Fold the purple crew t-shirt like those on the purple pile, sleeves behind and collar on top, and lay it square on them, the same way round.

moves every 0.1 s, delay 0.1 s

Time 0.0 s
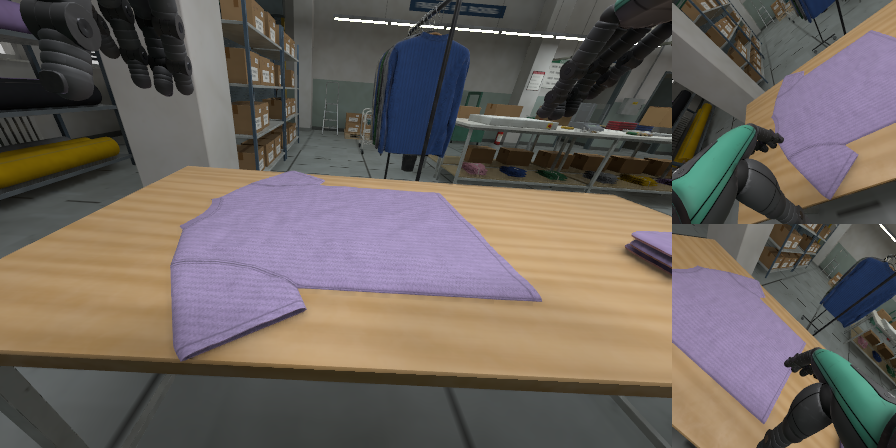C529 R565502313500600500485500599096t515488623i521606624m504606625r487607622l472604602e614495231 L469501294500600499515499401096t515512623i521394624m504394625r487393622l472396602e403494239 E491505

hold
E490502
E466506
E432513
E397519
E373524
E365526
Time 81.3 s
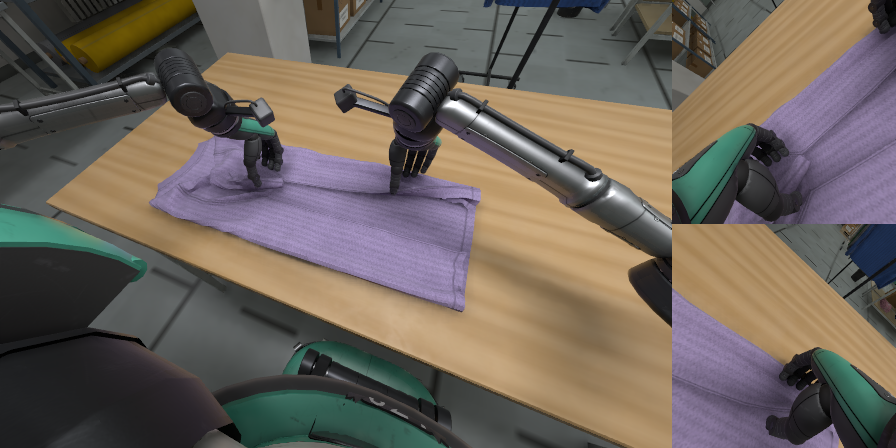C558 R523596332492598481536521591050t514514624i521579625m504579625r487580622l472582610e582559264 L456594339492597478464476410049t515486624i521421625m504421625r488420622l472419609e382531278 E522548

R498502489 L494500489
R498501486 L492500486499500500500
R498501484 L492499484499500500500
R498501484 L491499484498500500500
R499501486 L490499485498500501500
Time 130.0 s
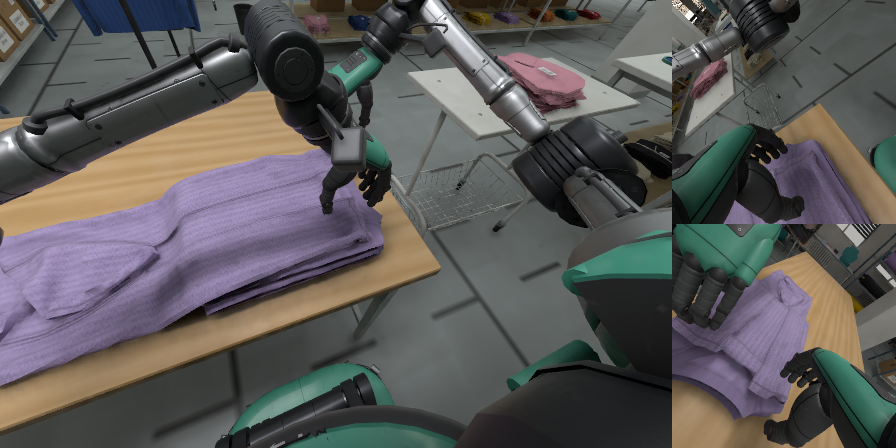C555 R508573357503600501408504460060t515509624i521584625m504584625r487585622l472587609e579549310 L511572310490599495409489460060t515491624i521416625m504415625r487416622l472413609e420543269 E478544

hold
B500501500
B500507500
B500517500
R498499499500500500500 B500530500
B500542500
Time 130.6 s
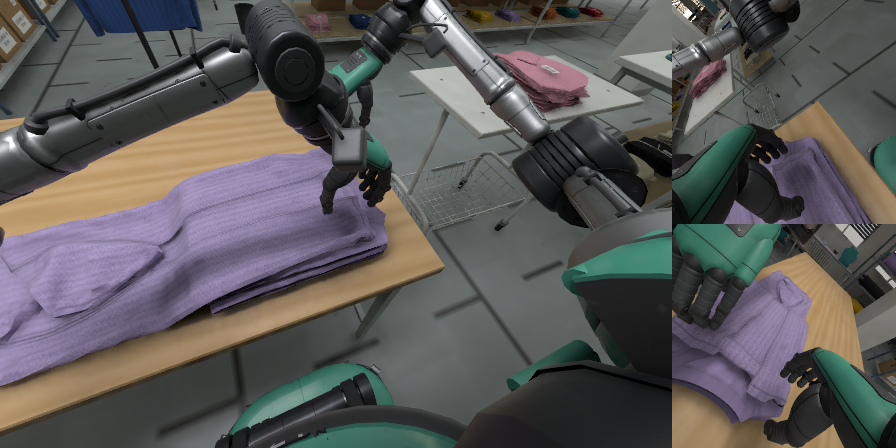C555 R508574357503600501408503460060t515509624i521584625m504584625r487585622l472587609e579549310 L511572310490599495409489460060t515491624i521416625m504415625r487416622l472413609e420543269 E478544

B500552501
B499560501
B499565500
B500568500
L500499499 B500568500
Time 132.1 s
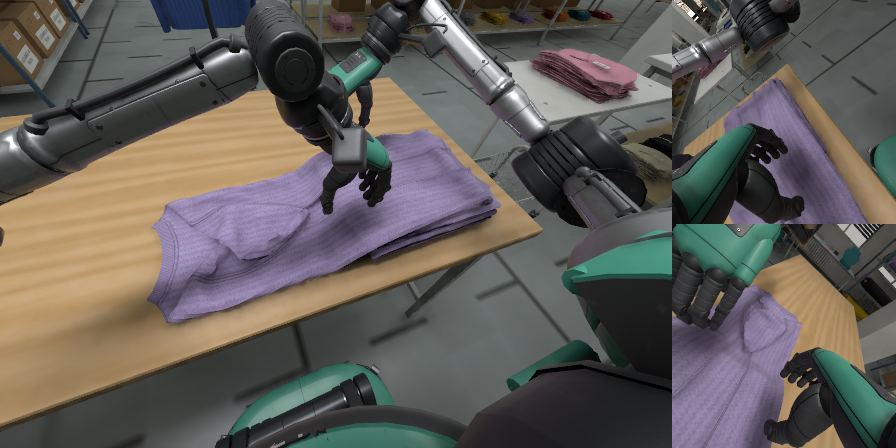C555 R508573357503600501408503460060t515509624i521584625m504584625r487585622l472587609e579549310 L511572310490599495409489460060t515491624i521416625m504415625r487416622l472413609e419543269 E478544

hold
hold
hold
hold
hold
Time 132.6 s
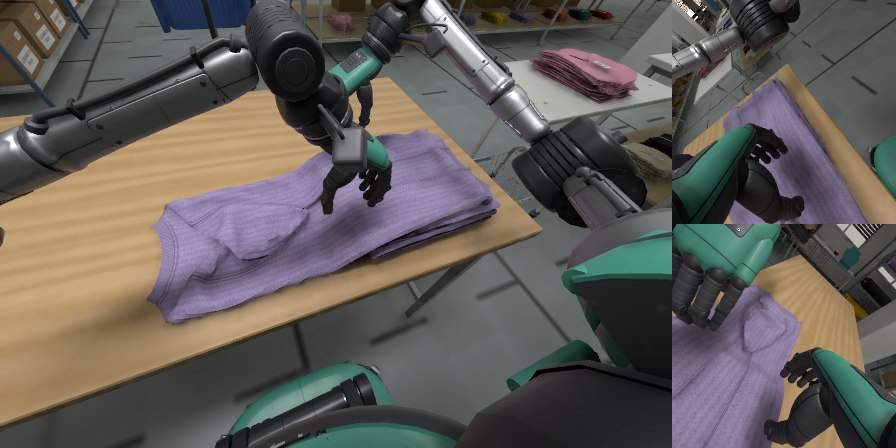C555 R508573357503600501408503460060t515509624i521584625m504584625r487585622l472587609e579549310 L511572310490599495409489460060t515491624i521416625m504415625r487416622l472413609e420543269 E478544

hold
R497499498t500501500i500499500r500499500 L498500498t500499500i500501500m500501500r500501500
R483500493t500503500r500497500l500497500 L487500493500500499500t500497500r500502500l500503500
R468501488t500509500i500496500m500498500 L475500488501500498500t500492500i500504500m500502500
R459501485t500502500i500499500m500499500 L468501485t500498500i500501500m500501500
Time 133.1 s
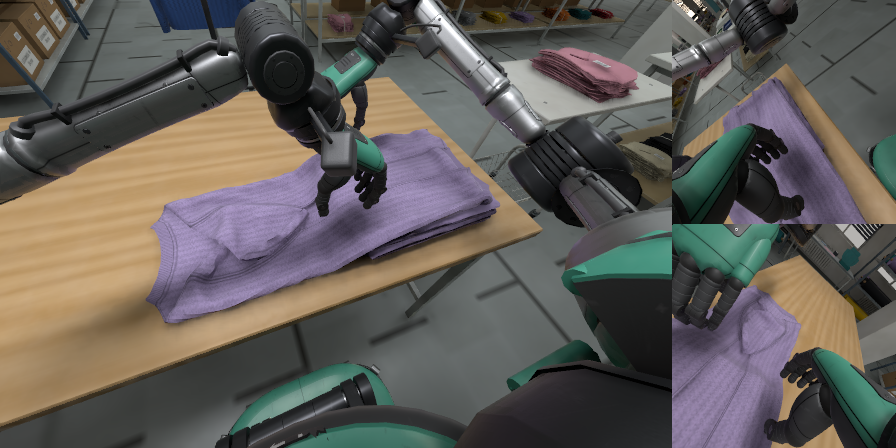C555 R503574355503600501408503460058t515511624i521583625m504584625r487583622l472585609e578550310 L508572308491599496409490460058t515489624i521417625m504416625r487417622l472415609e417544268 E478544

R458501484t500507500i500495500m500497500 L467502485501501498500t500493500i500504500m500503500
R460502484500501500500t500497500i500499500m500498500 L469503485t500502500i501500500m500502500
R462503485t500498500i500500501 L471503486500501498500i501500500
R463503486i500502500 L471504486i500499500
R463504486i500501500 L471505486500500499500
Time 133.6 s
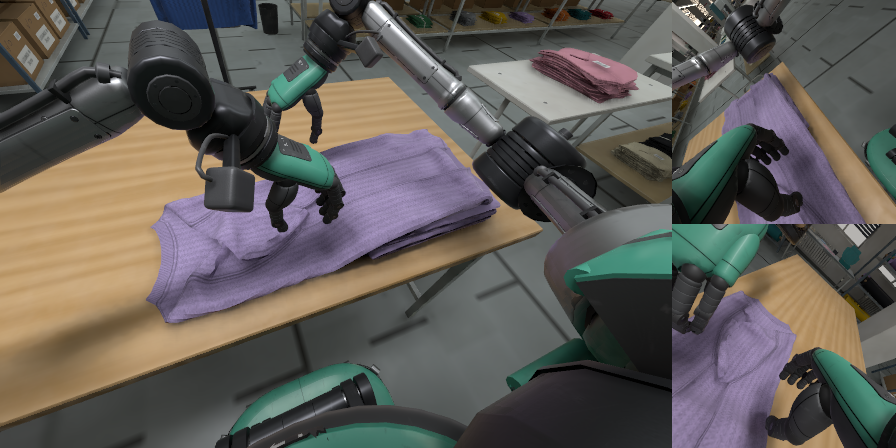C555 R483575347504600501408504461053t515513624i521581626m504581625r487582622l472584609e567552313 L492573301495600498408494460053t515487624i522419625m504419625r487418622l472416609e403548257 E478544

R464504486e480500503 L471505486501500499500
R466505486 L472505487501501498500
R467505487 L473506487e479501471
R467506487 L474506487500500499500
R468506487501501500500 L474507487500500499500
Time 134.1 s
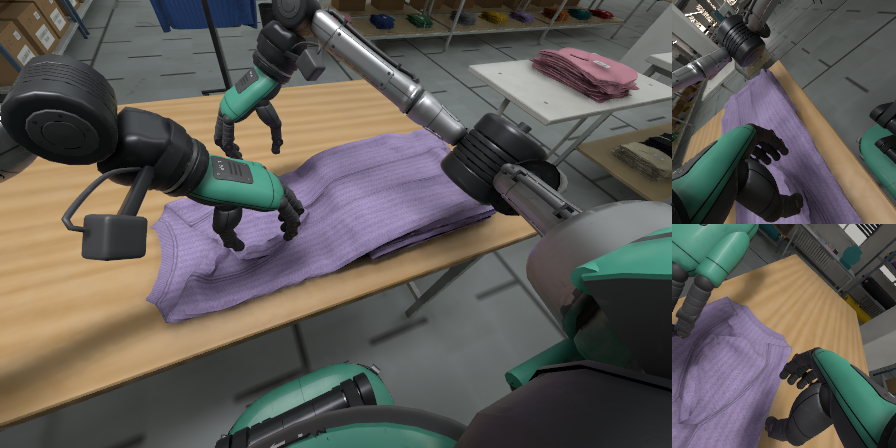C555 R465577340503600501408504461054t515513624i521581625m504581625r487582622l472584609e556552315 L478576295497600499408497461054t515488624i521419625m504419625r487418622l472416609e391550243 E478544

R469507488 L475507488500501498500
R470506488 L475507488
R471506489 L476507489500501499500
R472506489 L476508489500500499500
R473507489 L477508489501500498500
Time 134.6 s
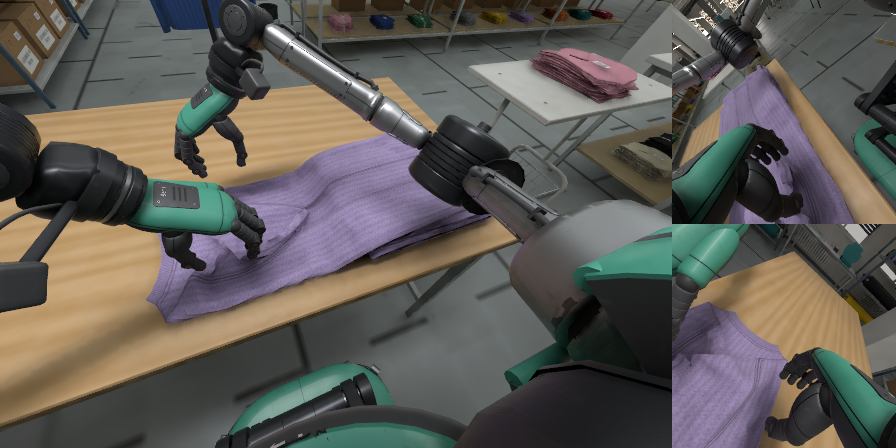C555 R450581335504600502408504462054t515513624i521581625m504581625r487582622l472584609e544553314 L465580289500600500408500462054t515488624i521419625m504419625r487418622l472416609e383550227 E478544

R474509489500501500500 L477510489
R474511490 L478511490500501499500
R475512490 L479512490500501499500
R476513491 L479513490500501499500
R477514491 L479514490
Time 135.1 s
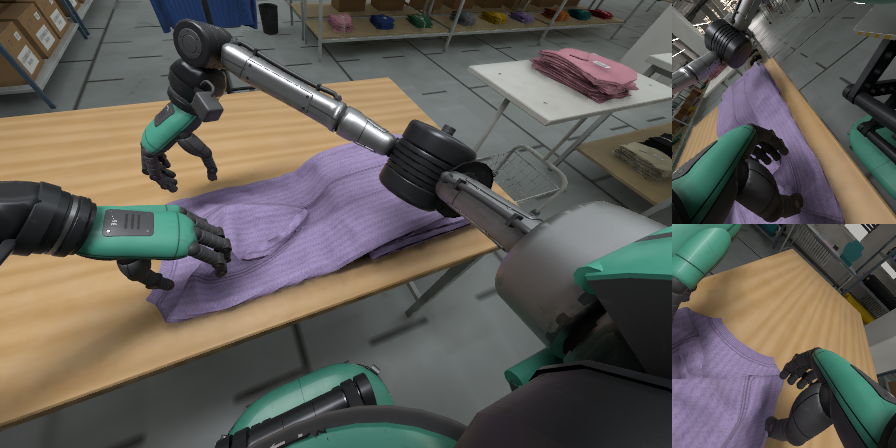C555 R437586329504600501407504462054t515513624i521581625m504581625r487582622l472584609e533554311 L454586284503600501407503463054t515488624i521419625m504419625r487418622l472416609e379549212 E478544

R478514491501501500500 L480514490500500499500
R479515491 L481515491501500498500
R481514492e484498494 L483514492
R488510495500500499500e490498496 L489509495
L496503498
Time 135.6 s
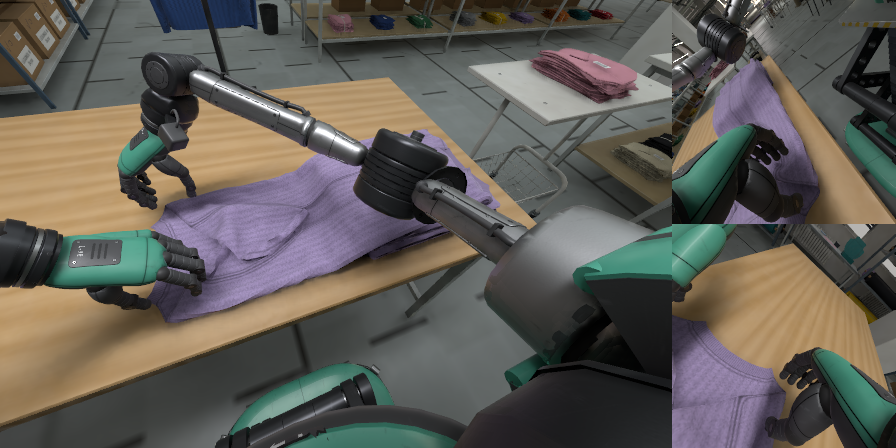C554 R426594325505600502407505463054t515513624i521581625m504581625r487582622l472584609e524555308 L445593279505600502407506463054t515488624i521419625m504419625r487418622l472416609e378546199 E478544

hold
hold
hold
L500500499
R500501500 L500501500
R500503500 L500503500
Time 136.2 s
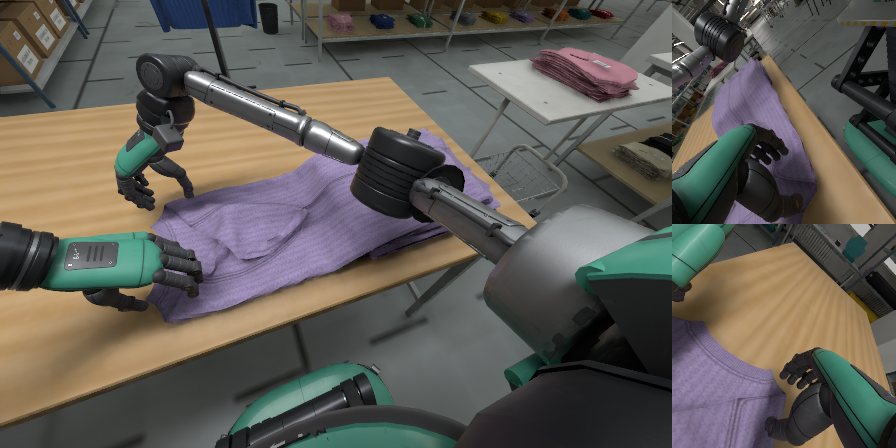C555 R426594325505600502407506463054t515513624i521581625m504581625r487582622l472584609e522554307 L444593279505600502407505463054t515488624i521419625m504419625r487418622l472416609e378545198 E478544

R500505501 L501505500
R500506501 L501506500
R501508500 L501508500500501500500
R501509500 L501509500
R501510501 L501510500
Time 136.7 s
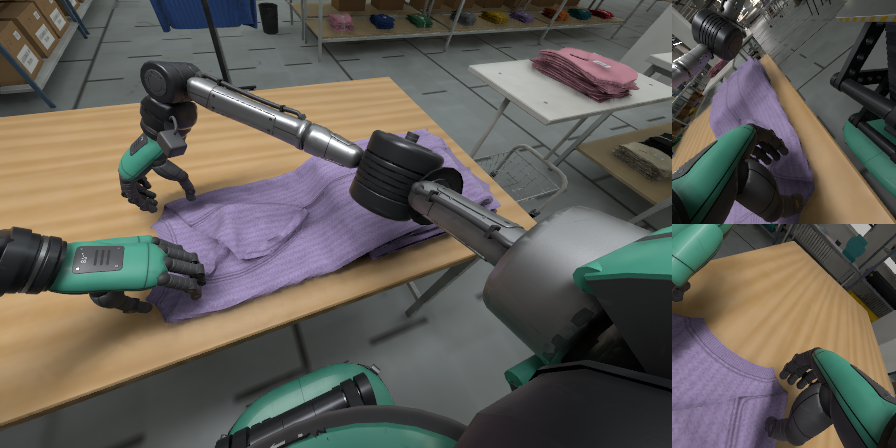C555 R426596325505600502407506463054t515513624i521581625m504581625r487582622l472584609e522555307 L444596279505600502407505463054t515488624i521419625m504419625r487418622l472416609e378546198 E478544

R501510501 L501510500
R501510501 L501509500
R501509501 L501508500
R500507500 L501507500
R500506500 L501506499
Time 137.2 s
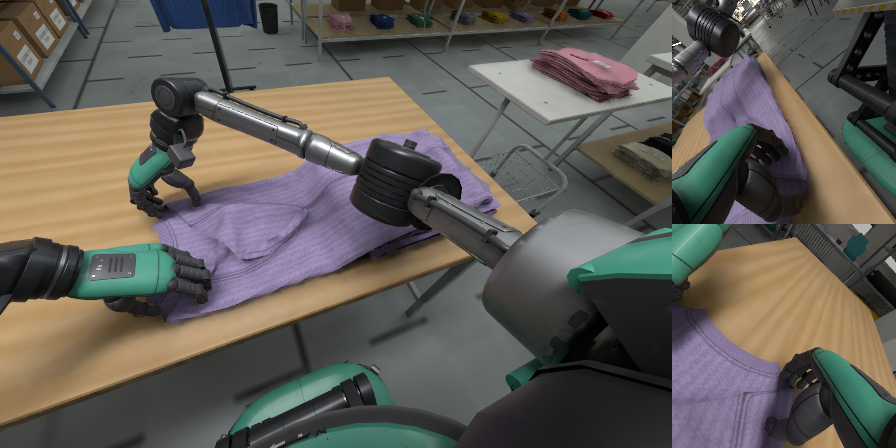C555 R426602326505600502407506463054t515513624i521581625m504581625r487582622l472584609e522557306 L445601279505600502407505464054t515488624i521419625m504419625r487418622l472416609e379548199 E478544

R501504500t500502500i500499500r500495500l500495500 L501504500t500497500i500501500m500501500r500506500l500505500
R502502500t500508500i500496500m500498500r500494500l500494500 L502502500t500492500i500504500m500502500r500507500l500507500
R503502501t501514499i500493500m500496500 Lt500499500i500501500m500501500r500504500l500504500
Rt501518497i500490499m500495499r500497500l500497500 L502501501t500493500i500504500m500502500r500504500l500504500
R503501501t501516497i500490499m500494499r500496500l500496500 L502501501t501488498i500508499m500504499r500503500l500503500
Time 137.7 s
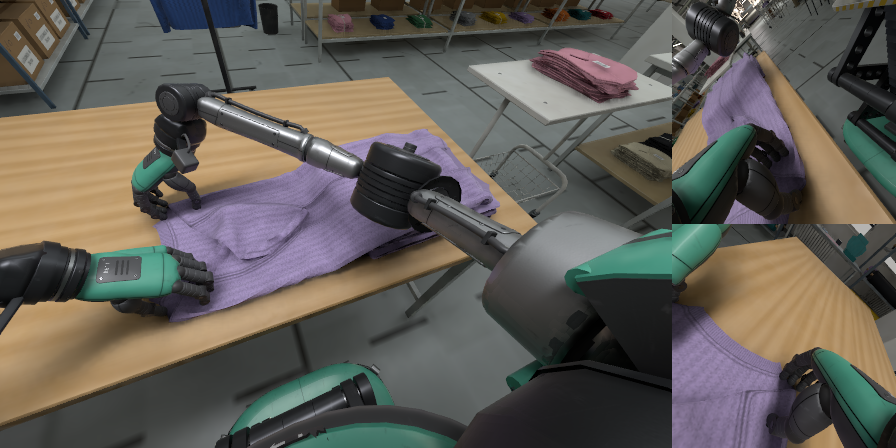C555 R426603326505600502407505463045t515519624i521579625m504579625r487577622l472578609e523558306 L445602279505600502407506464047t515483624i521421625m504421625r487423622l472422609e379548199 E478544

R503501501i500492499m500494500r500494500l500495500 L503501501t501483497i500509499m500505499r500503500
Rt500507499i500494499m500494500r500494500l500494500 Lt501485497i500510499m500506500r500504500l500504500
R502500501t500502500m500495500r500494500l500495500 L502501500t500490498i500508499m500506500r500505500l500504500
R502500501i500497500r500495500l500495500 L502501500t500493499i500507499m500505500r500505500l500505500
R502500501t500499501m500498500r500496500l501496500 L502501500i500506499m500505499r500505500l500505500
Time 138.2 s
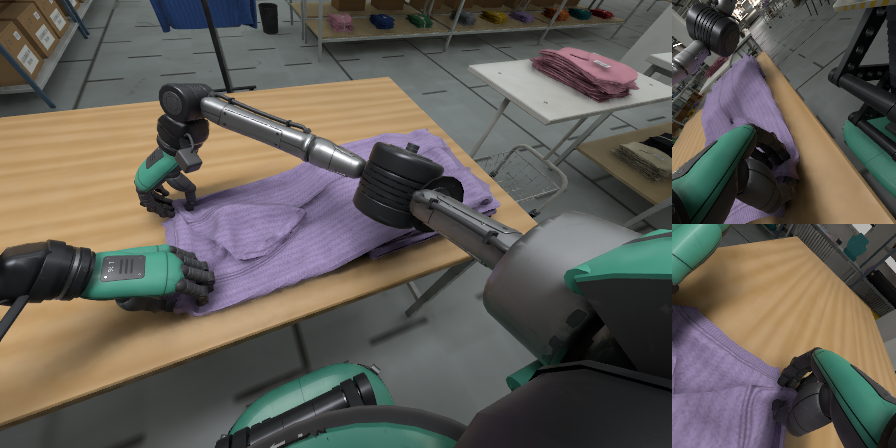C555 R428603326505600502407506463020t516534622i521567624m504571624r487569622l472571609e524558306 L447602280505600502407506464022t516466621i521431624m504428624r487429622l472427609e379549200 E478544

R502500501t500501500i500498500m500497500r500497500l501497500 L502501500t500495499i500506499m500505500r500504500l500505500
R503500501l500498500 L502501501r500504500
Rt500506499i500495500m500496500r500497500l500498500 Lt500495499i500505499m500504500r500504500l501503500
R502500501t500507498i500495499l500498500 L501501500i500505500m500504500l501503500
R502500501t500508498i500495499m500496499r500497500l500498500 L502501500t501495499r500503500l500503500e500498503
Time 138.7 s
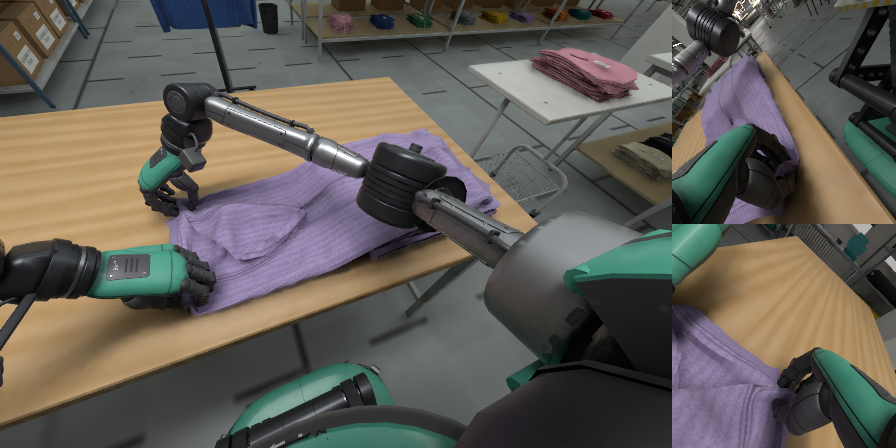C555 R429603327505600502407506463015t516536622i521564624m504567624r487565622l472567609e525558307 L448602280505600502407506464011t516462621i521437623m504434624r487435622l472433609e379550201 E478544

R502500501t500507498i500495499m500496499r500497500l500497500 L502501501t501495499i500505500m500503500r500503500l500503500
R502500501 L502501501t501494499i500505499m500504500r500503500l500503500
R502500501t500505499r500498500l500498500 L503501500r500503500l500503500
R502500501t500505499i499495499m500498500r500498500l500498500 L503501500t501493498i499505499m500503500r500503500l500503500
R502500501t500506498m500498500r501497499l500498500 Lt501493498i499506499m500503500r500503500
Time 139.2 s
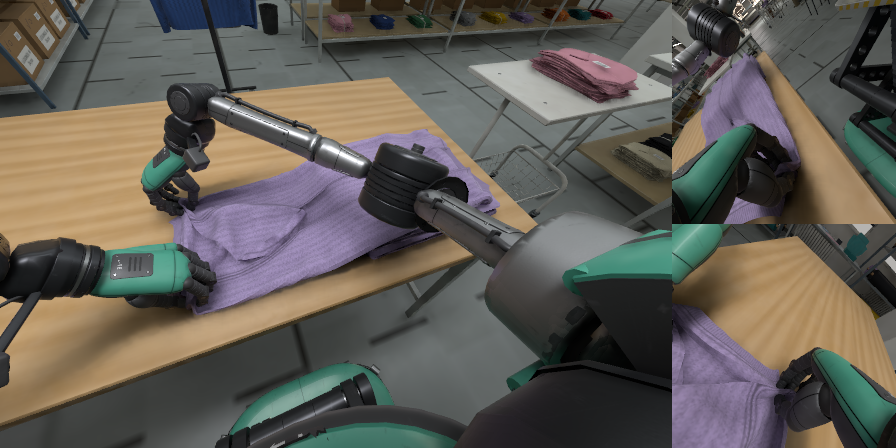C554 R430603327505600502407506463005t516541621i521560624m504562624r487562622l472563609e526559307 L449602281505600502407505464005t516460622i521441624m504439624r487439622l472438609e379550202 E478544

Ri500494498m500497500l500498500 L502501500t501492497m500503499l500502500
Rt501506498i500494498r500497499l500498500 L501501500i500506498r500502500l500502500
Lt501491497i500506498m500503499r500502500l500502500
Rm500498500r500498500 L500501500
Rt501507498l500499500
R501499500i500494499r500498500 Lt501491497i500507498r500502499l500501500
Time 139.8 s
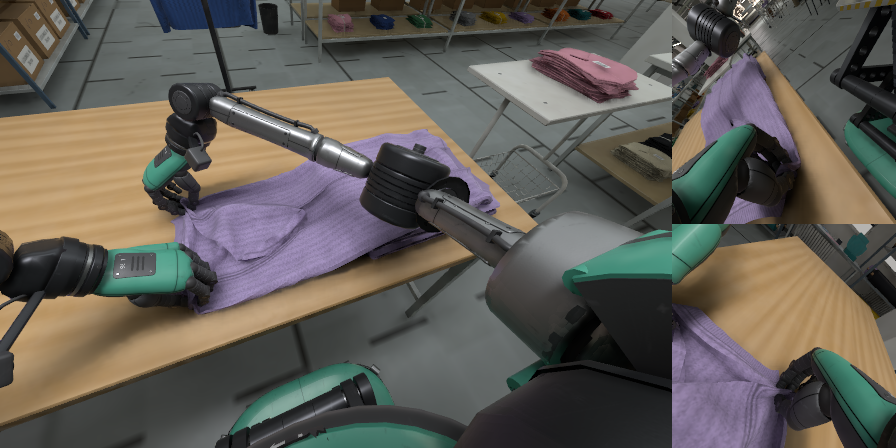C554 R430603327505600502407506463003t516542621i521560624m504560624r487559622l472560609e526559307 L449602281505600502407505464003t515460622i521442624m504441624r487443622l472442609e379550203 E478544

Ri500493498m500498499 L500500500
R500499501t500507497m500497499r500498500l500499500
Rt500508497i499492498r500498500 Lt501490497
Lm501503500
R500499500 Ll500501500
Rm500497499r501498499l500499500 Lt501490496i499508497m500504499r500501500
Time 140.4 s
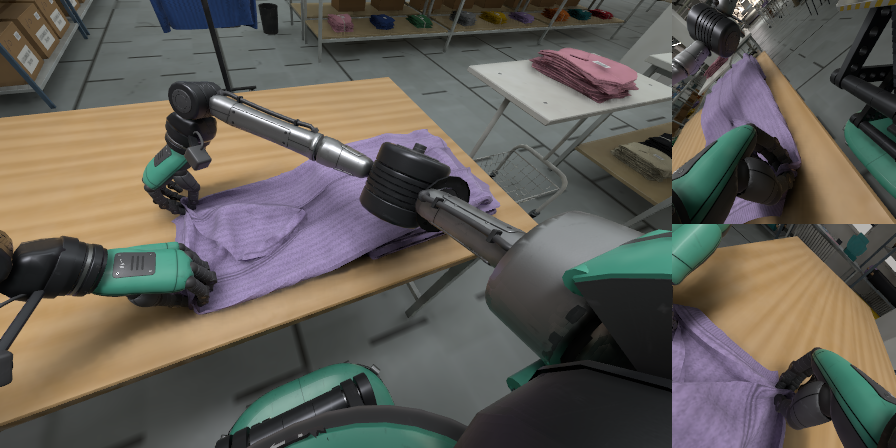C555 R430603327505600502407506463002t516542622i521559625m504559624r487557622l472558609e526559307 L449602281505600502407505464002t516459622i521442625m504441625r487445621l472443609e379550203 E478544

Rt501509497 L501500499t501489496r500502500
Ri500492497 Ll500501500
Rm500497499 L500500500
Rr500498500l501499500 L500500500
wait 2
R501500500t501510496
hold
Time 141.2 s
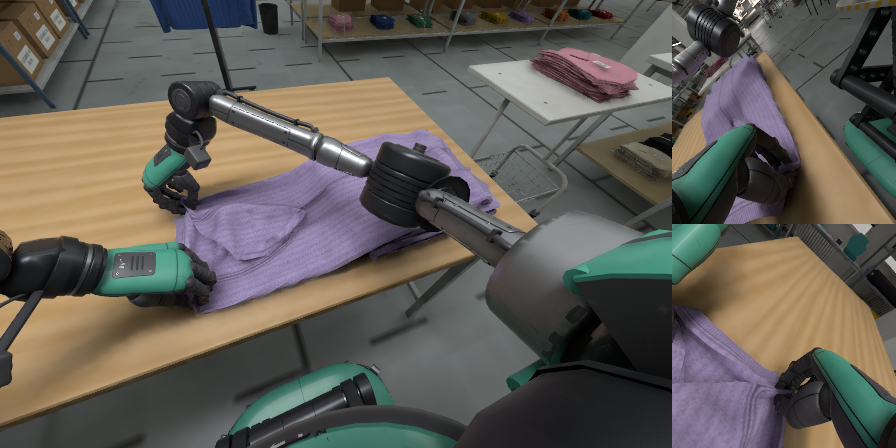C555 R430603327505600502407506463002t516542622i521559625m504558624r488556622l473557609e526559307 L449602281505600502407505464002t515459622i521442625m504442625r487446622l472444609e379550203 E478544

hold
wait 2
R501496500 L500496500
R501491501500500501500 L501492500
R501488501 L502489500
R502488501 L503488500500500501500
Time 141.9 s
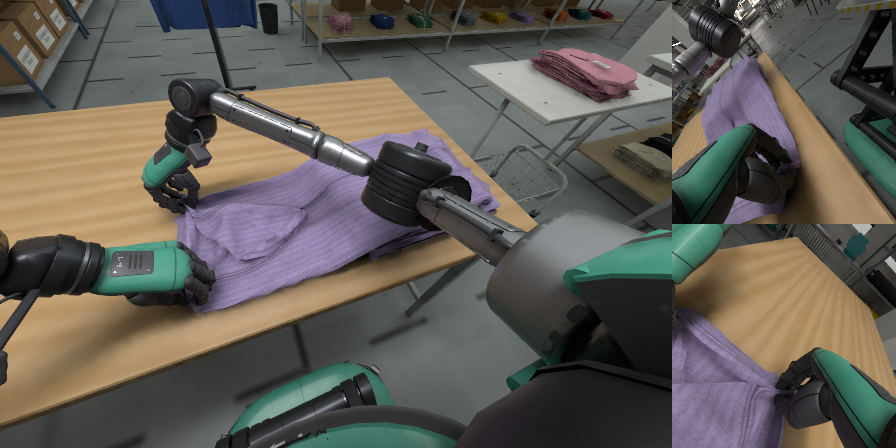C555 R431601327505600502407505463002t516542622i521559625m504558624r488556622l473556609e527558308 L449601281505600502407505464002t515459622i521442625m504442625r487446621l472444609e379549203 E478544

R502488501500500501500 L503487500
R503488502 L503487501499500501500
R505487502499500502500 L505487502499499502500
R507486503 L507486503499500502500
R510485504499500503500 L510485504499500503500
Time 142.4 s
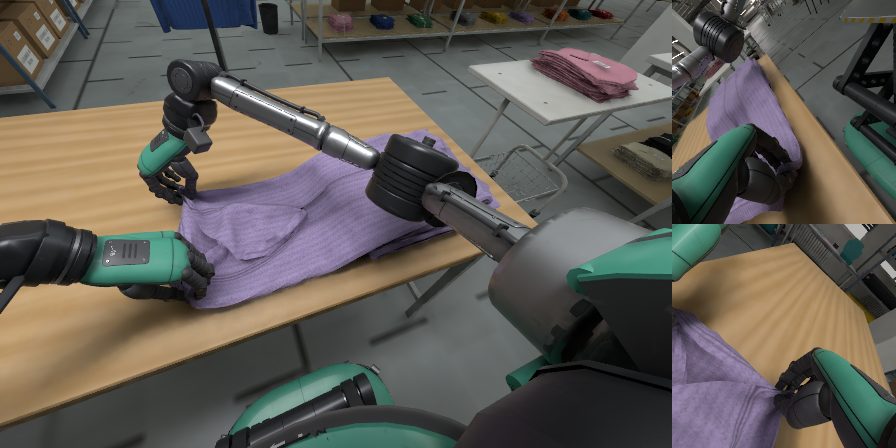C555 R432595328503600502407503463002t516542622i521559625m504558624r488555622l473556609e529557309 L451594281503600501407503463002t515459622i521442625m504442625r487446621l472444609e379549205 E478544

R512484504499500503500 L512485505499500503500
R514486505498500503500e517498505 L514486505499500503500
R515487505498500503500 L515487506499500503500m501504499
R516489506498500503500 L516489506499500503500
R517490507499500503500 L517490507499500503500
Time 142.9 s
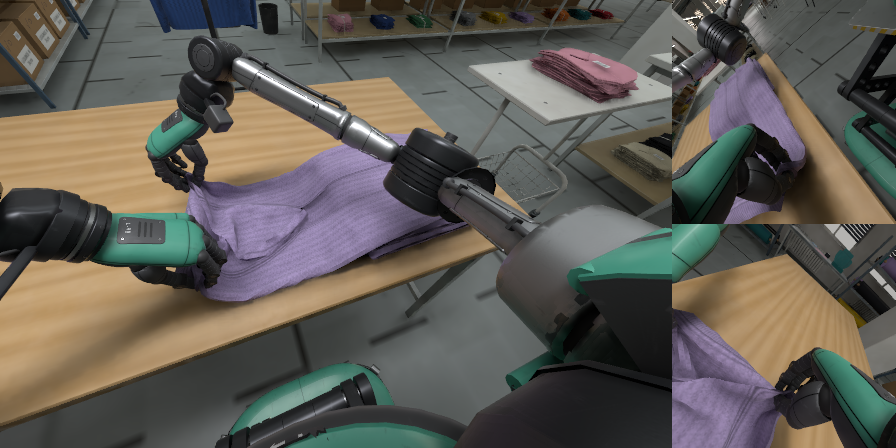C555 R438588331498600499407497463002t516542622i521559625m504558624r488555622l473556609e536556311 L457587283498600499407498463002t515459622i521442625m504442625r487446621l472444609e380550215 E478544

R519492508499500503500 L519491507499500503500i500509497m500504498
R520493507499500503500 L520492508499500503500e509499530
R521493508498500503500 L521493508499500503500
R522493509499500503500 L521493509499500503500
R522493509499500503500 L522494509499500503500
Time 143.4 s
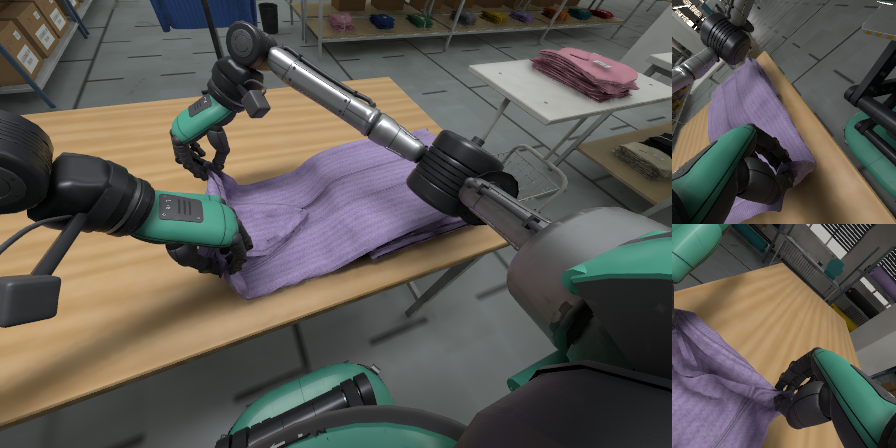C555 R447583334492600497407492463002t516542622i521559625m504558624r488555622l473556609e545558312 L466583287492600497407492464002t516459623i521442625m504442625r487446621l472444609e384551229 E478544

R522494508499500502500 L522494509499500502500
R521494508499500502500 L522494508499500502500
R521494508499500502500 L521494508500500502500
R521494509499500502500 L521494509500500502500
R522494509499500502500 L522494509499500502500
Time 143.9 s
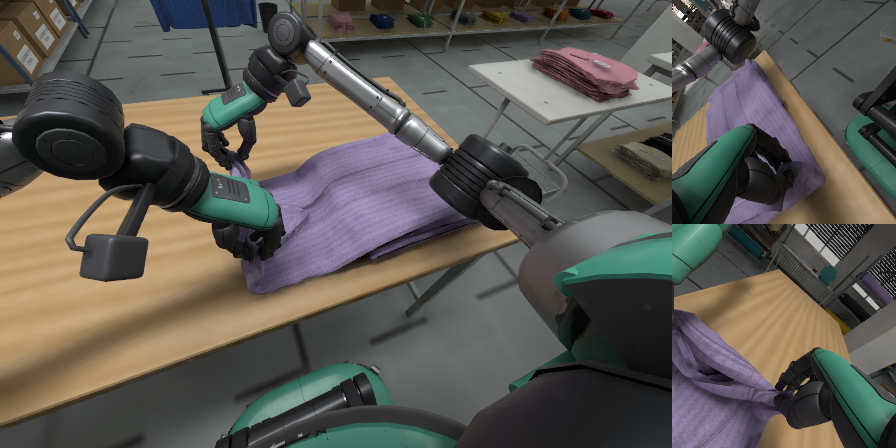C555 R458580339487599496408487464002t516542622i521559625m504558624r488555622l473556609e554559312 L477580291488599495408487464002t516459623i521442625m504442625r487446621l472444609e391551243 E478544

R522495509499500502500e516497499 L522494509499500502500
R522495509e516496499 L522495509
R522495509499500501500 L522495509500500501500
R522496508499500502500 L522496508500500502500
R522495509 L522495509
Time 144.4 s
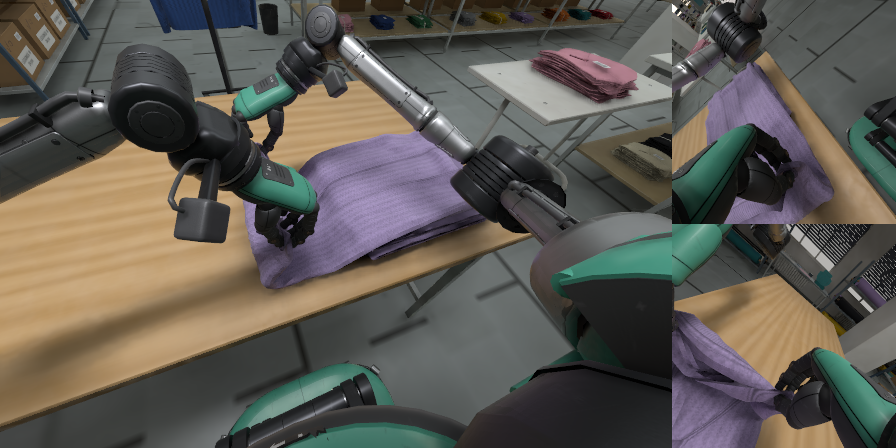C554 R469578344484599494408483464002t516542622i521559625m504558624r488555622l473556609e562558312 L488578296485599494408483464002t516459623i521442625m504442625r487446621l472444609e401549255 E478544

R521496508499500501500 L521495509500500501500
R513497505 L513497505
R505499502 L505499502
R500499500
hold
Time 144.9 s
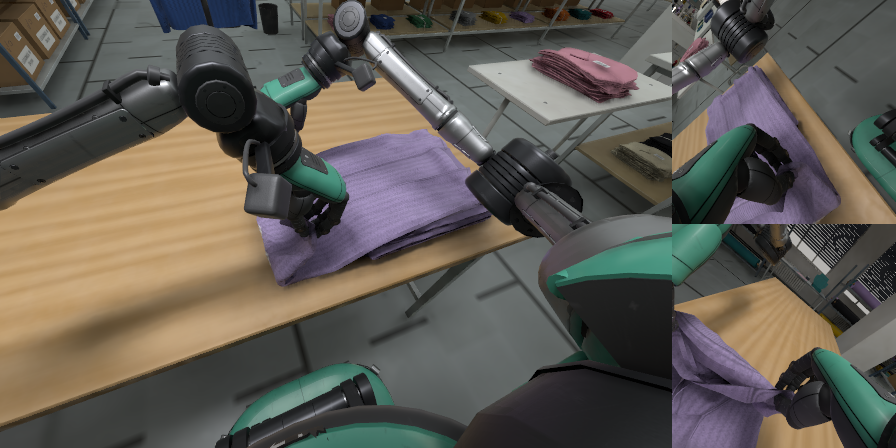C555 R477577347482598493409481464002t516542622i521559625m504558624r488555622l473556609e567558311 L496576299482598493409481464002t516459623i521442625m504442625r487446621l472444609e408547261 E478544

hold
hold
hold
hold
hold
hold
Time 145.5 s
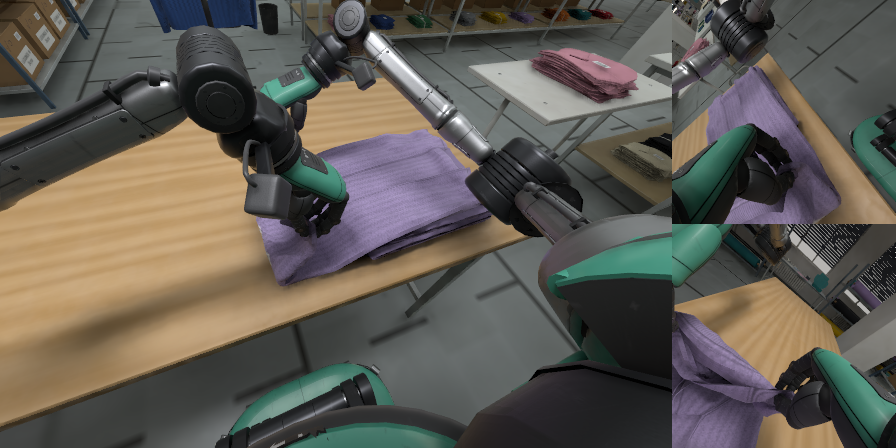C555 R477577347483598493409481464002t516542622i521559625m504558624r488555622l473556609e567558311 L496576299483598493408482464002t516459623i521442625m504442625r487446621l472444609e408547261 E478544

hold
B500499500
B500493500
B500483500
B501471500
R504500502500500501500 L504500501499500501500 B501460499
R504500502 B501451499
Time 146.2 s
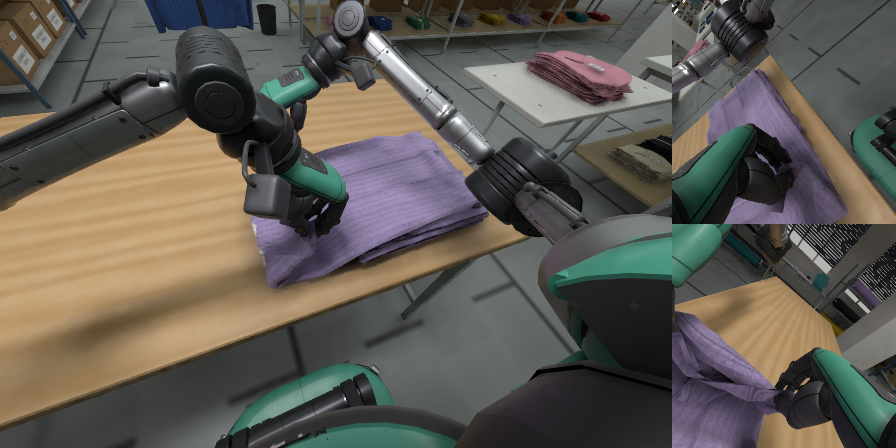C554 R477576347483598493408482464002t516542622i521559625m504558624r488555622l473556609e566558311 L496576300483598494408482464002t516459623i521442625m504442625r487446621l472444609e407548261 E478544

B501445499
B501441500
B501438500
B501437500
B501438499
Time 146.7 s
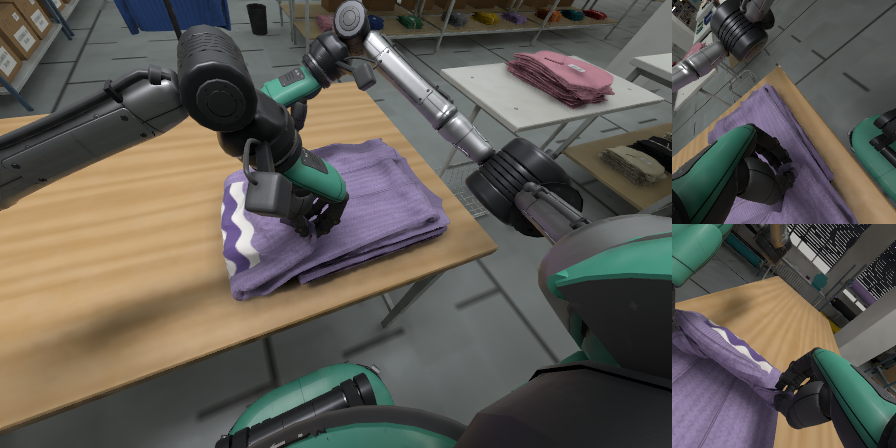C554 R477577347482598493409481464002t516542622i521559625m504558624r488555622l473556609e564558310 L496576299482598493409481464002t516459623i521442625m504442625r487446621l472444609e405547260 E478544

B501442499
B501448499
B501456499
B501465500
B501476500
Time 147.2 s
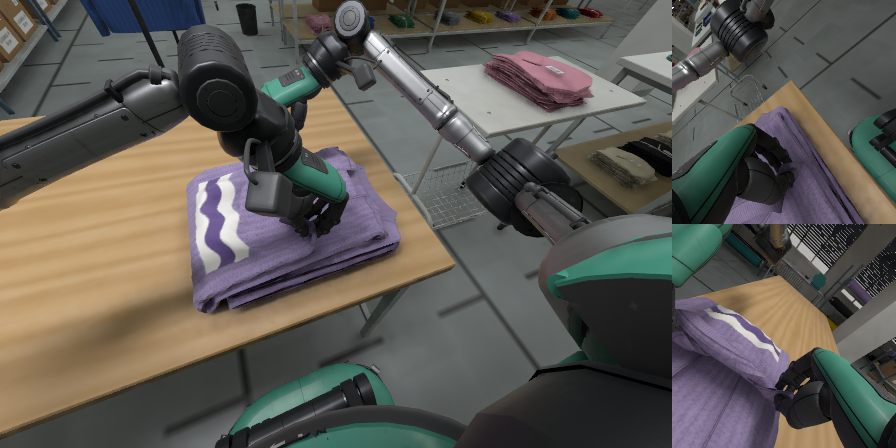C555 R477577347482598493409481464002t516542622i521559625m504558624r488555622l473556609e565558310 L496576299482598493409481464002t516459623i521442625m504442625r487446621l472444609e406547260 E478544

B500487500
hold
hold
hold
hold
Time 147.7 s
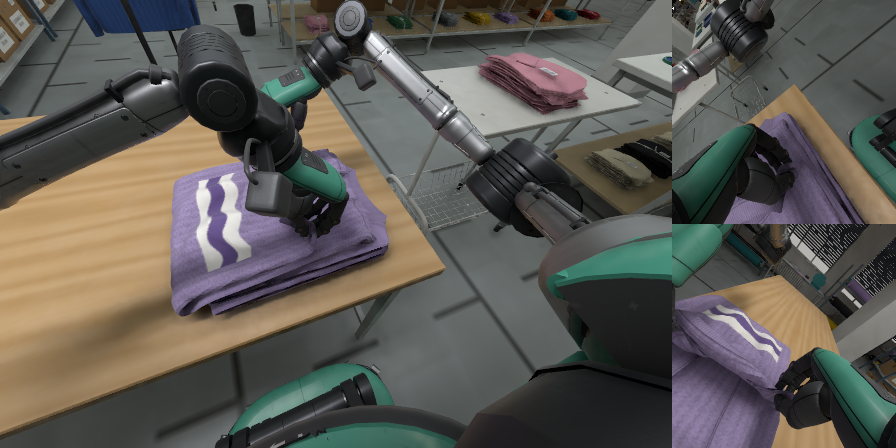C554 R477576347482598493409481464002t516542622i521559625m504558624r488555622l473556609e567558311 L496576300482598493409481464002t516459623i521442625m504442625r487446621l472444609e409547262 E478544

hold
hold
hold
hold
hold
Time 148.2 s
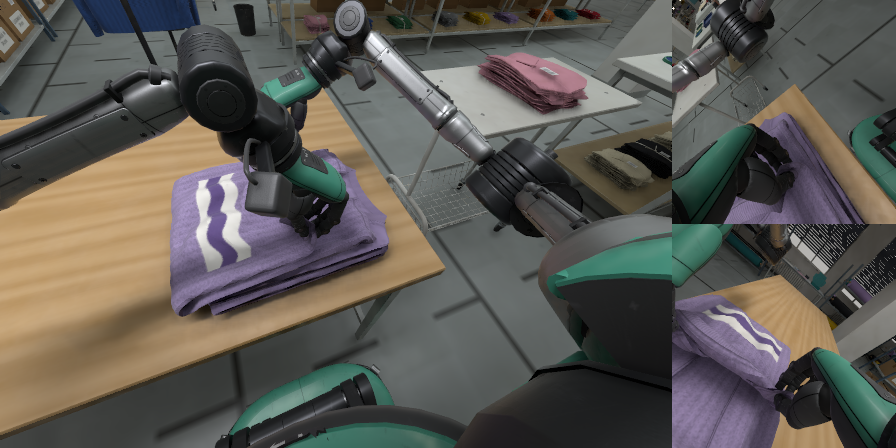C554 R477577347482598493409481464002t516542622i521559625m504558624r488555622l473556609e567558311 L496576299482598493409481464002t516459623i521442625m504442625r487446621l472444609e408547261 E478544

hold
hold
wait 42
R507500503500500501500 L507500503500500501500
R513500506499499502500 L515500507499499503500
R517500508499499503500 L519500509499499503500
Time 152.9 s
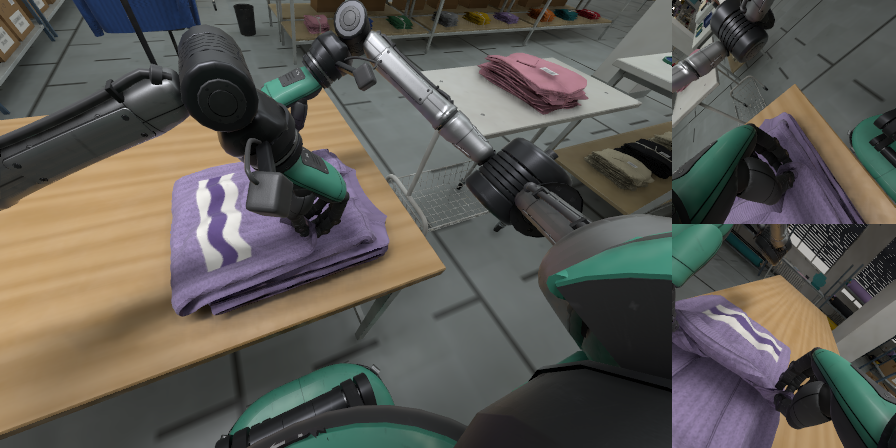C554 R477577347482598493409481464002t516542622i521559625m504558624r488555622l473556609e568558311 L496576300482598493409481464002t516459623i521442625m504442625r487446621l472444609e409547262 E478544

R517500508499499503500 L519499509499499503500
R516499507499499503500 L516499508499499503500
R514499506498499503500 L515499507499499503500
R512500506499499503500 L514500506500499503500
R511500506499499503500 L513500506500499502500
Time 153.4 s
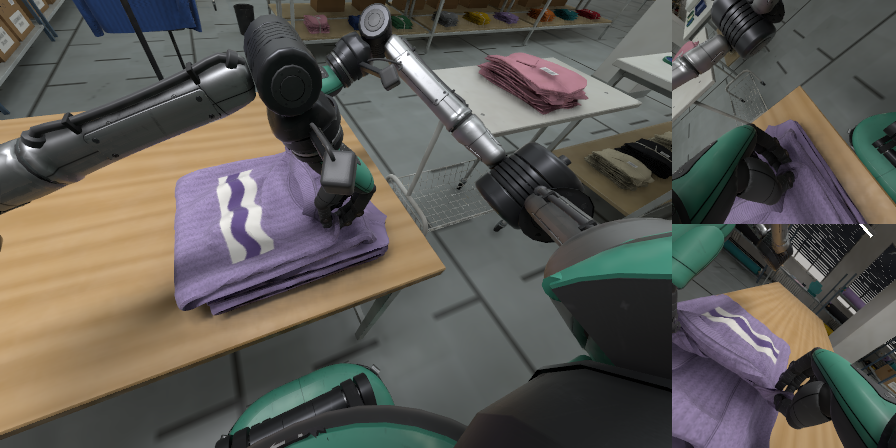C554 R485577351477597490411475463002t516542622i521559625m504558624r488555622l473556609e571559310 L505576304476597490411474463002t516459623i521442625m504442625r487446621l472444609e419544269 E478544

R511500505499499502500 L511500506499499502500
R510501504499499502500 L510501505499499502500
R509502504499500503500 L510502504499499503500
R509503505499500503500 L510503504499500503500
R508504504498499503500 L509504505499500503500
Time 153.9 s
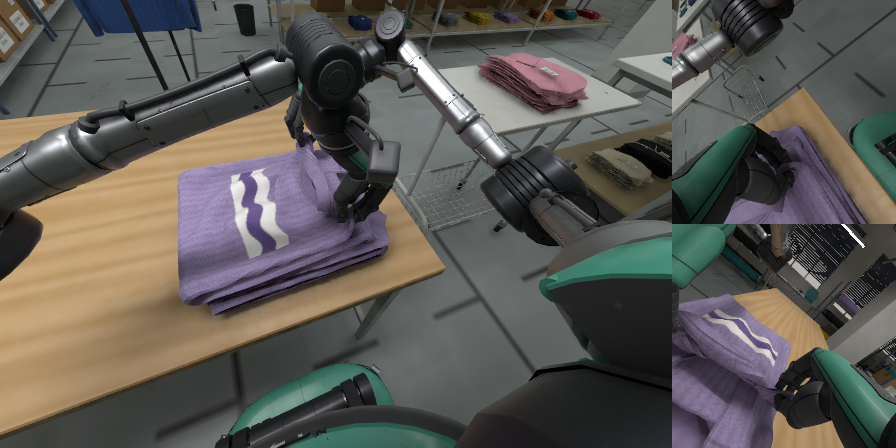C554 R490577354472595488412470462002t516543622i521559625m504558624r488555622l473556609e573560309 L511577307472595488413470462002t516460623i521442625m504442625r487446621l472444609e427542272 E478544

R508505503 L508505504
R507506503499500502500 L508505503499499502500e510493504
R506506503499500503500 L507505503499499503500e510490504
R505506503499500503500 L506506503499500503500e509489503
R505506502499499502500 L505506503499500502500e507492502
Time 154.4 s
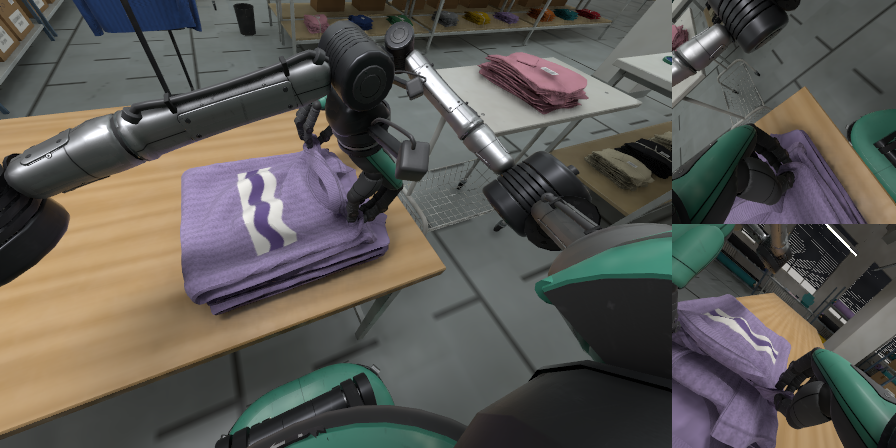C555 R494580355468594486414465463002t516543622i521559625m504558624r488555622l473556609e574561308 L515579309468594486414465462002t516460623i521442625m504442625r487446621l472444609e433540274 E478544

R503504501 L503504501
hold
hold
hold
hold
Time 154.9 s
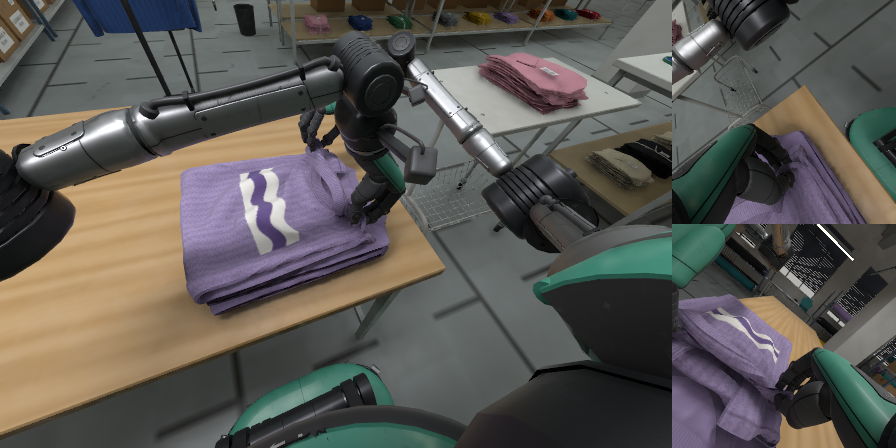C554 R495582356466593485415463462002t516543622i521559625m504558624r488555622l473556609e574562308 L516581309466593485415463463002t516460623i521442625m504442625r487446621l472444609e435538275 E478544

hold
hold
R499499500
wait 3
R504501501500500501500 L504501502500500501500
R508502503499500503500 L508502503499500503500e512491503
